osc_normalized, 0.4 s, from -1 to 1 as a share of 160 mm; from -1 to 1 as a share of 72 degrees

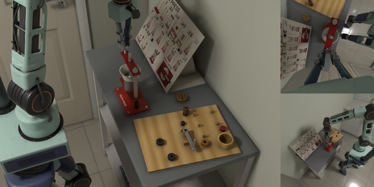R 404 208 262, 0 0 -100, -87 -50 0, 18. Base. Camera 82 -848 1089, 24 66 -71, 94 -35 -1

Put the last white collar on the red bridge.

[0.000, -0.001, -0.024, 0.000, 0.000, 0.000, 0.87, 0.000, 0.000, 0.000]
